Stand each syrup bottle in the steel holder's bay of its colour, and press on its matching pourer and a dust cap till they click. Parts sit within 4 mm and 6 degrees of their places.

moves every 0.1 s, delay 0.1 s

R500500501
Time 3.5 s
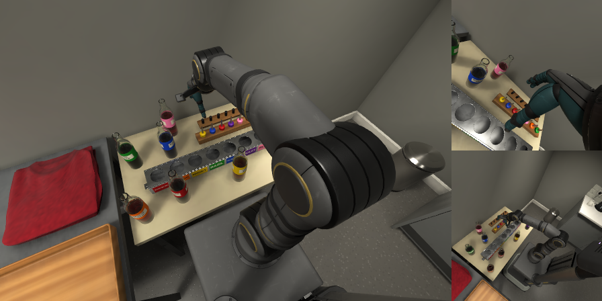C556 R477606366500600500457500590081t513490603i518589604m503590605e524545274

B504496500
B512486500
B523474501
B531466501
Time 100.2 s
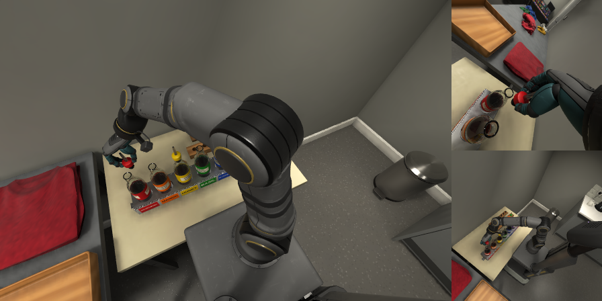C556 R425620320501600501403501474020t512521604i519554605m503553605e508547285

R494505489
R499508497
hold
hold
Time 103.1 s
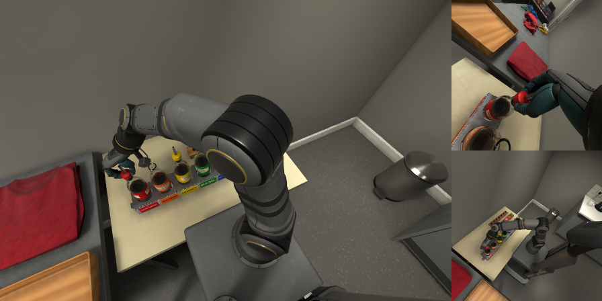C556 R424629317500600500404500474021t514521604i517555605m503553605e505548286

hold
R501501501t501513497i500491498m500496499
R501503501t500499500i500499500m500499500
Ri500501500m500501500
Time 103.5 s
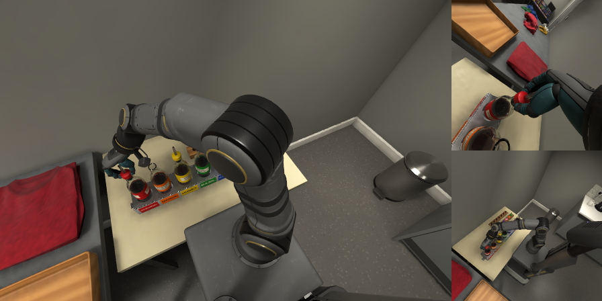C556 R424629317500600500403500474021t514520604i517555606m503553605e505548286

Rt500499500i500501500m500502500
R501500500t500499500i500502500m500503500
R501497500t500498500i499502500m500503500
R501488500t500493500i500509499m500509500
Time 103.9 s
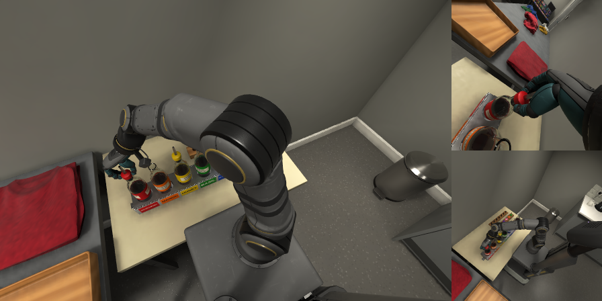C556 R424630317500600500403500474026t514518604i517558606m503556605e505548286

R502479503t500489500i500513499m500514500
R509478513t499492500
R517485526
R526500539
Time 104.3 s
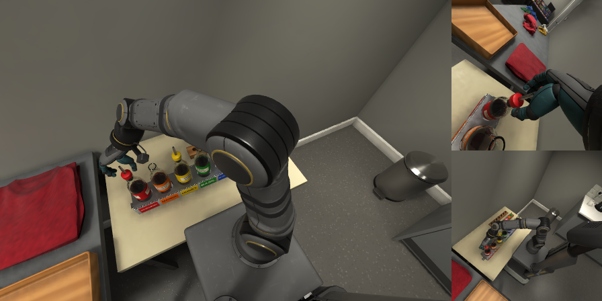C556 R426624320500600500403500474048t513509605i517570605m503569605e508547286

R530511547
R533519551
R535521552
R536522551e485510522
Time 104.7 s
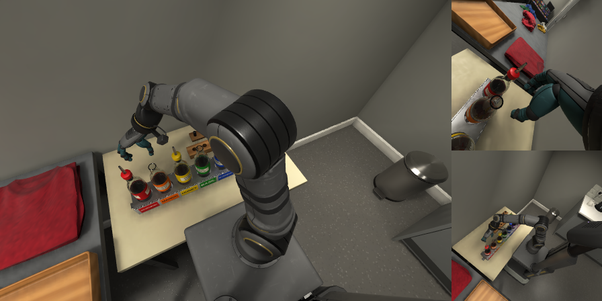C556 R436628336500600500404500474050t513508605i517571605m503570605e505549291

R538522550
R539522547
R541521546
R544521543
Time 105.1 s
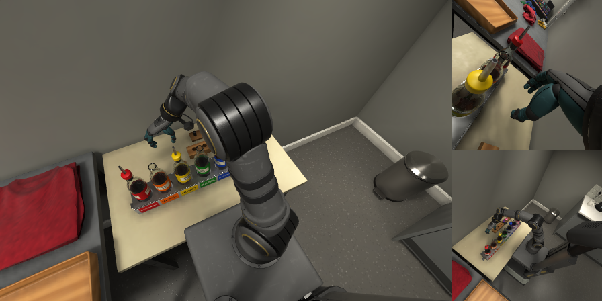C556 R448634351500600500404500474050t513508605i517571605m503570605e501552298

R546521542
R548522539
R549522537
R550522534
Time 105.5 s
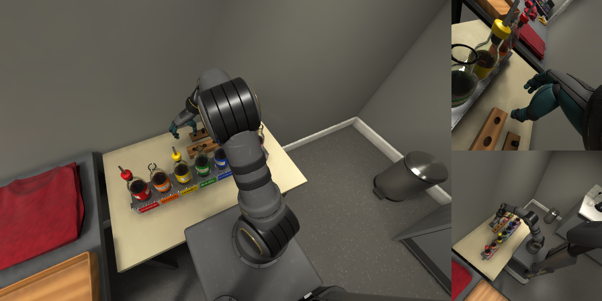C556 R466643368500600500404500474050t513508605i517571605m503570605e501559312

R551521533e506522531
R551521532
R549520530
R544518526
